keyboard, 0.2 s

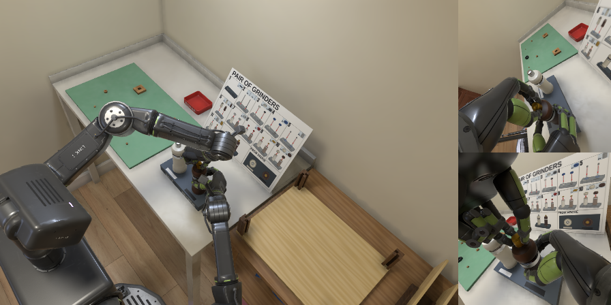R -25 1004 695, -62 57 53, 65 0 76, 41, tips 15 17 124, 24 73 125, 6 74 125, -10 43 56, -22 42 51. L -30 929 700, 1 100 2, 76 1 -65, 11, tips 14 -33 124, 24 -59 125, 6 -61 125, -10 -42 56, -22 -42 51. Base. Camera 1113, 6 78 63, 100 -7 0

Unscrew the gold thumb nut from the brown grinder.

R> x15 L> q6 x11 thumb 0 1 1 ring 0 -1 -1
